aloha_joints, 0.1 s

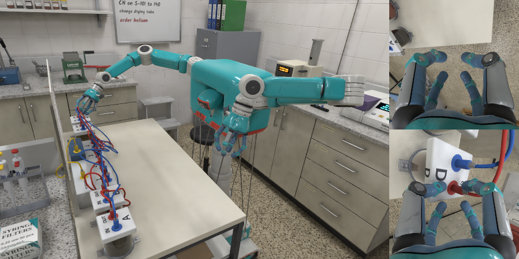R joints 85 69 -101 74 122 -24 34, 661 -387 127, 64 30 -71, 72 -54 43, 35, tips 0 -24 123, 24 0 123, 0 24 123, -27 0 123. L joints 89 120 -77 133 -77 75 -113, 326 441 244, 30 1 -95, -80 -54 -26, 34, tips 0 24 123, 24 0 123, 0 -24 123, -24 0 123. Torso joints 505. Base. Camera 760 979 649, -45 -78 -44, -87 49 4
[1.555, 2.094, -1.340, 2.328, -1.344, 1.301, -1.975, 0.27, 0.000, 0.024, 0.123, 0.024, 0.000, 0.123, 0.000, -0.024, 0.123, -0.024, 0.000, 0.123, 1.477, 1.204, -1.770, 1.292, 2.133, -0.412, 0.594, 0.28, 0.000, -0.024, 0.123, 0.024, 0.000, 0.123, 0.000, 0.024, 0.123, -0.027, 0.000, 0.123, 0.505, 0.000, 0.000, 0.000]

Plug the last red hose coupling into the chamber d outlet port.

[1.554, 2.094, -1.341, 2.330, -1.345, 1.299, -1.974, 0.27, 0.000, 0.024, 0.123, 0.024, 0.000, 0.123, 0.000, -0.024, 0.123, -0.024, 0.000, 0.124, 1.585, 1.331, -1.840, 1.434, 2.121, -0.428, 0.636, 0.28, 0.000, -0.024, 0.124, 0.025, 0.000, 0.123, 0.000, 0.024, 0.123, -0.026, 0.000, 0.124, 0.506, 0.000, 0.000, 0.000]
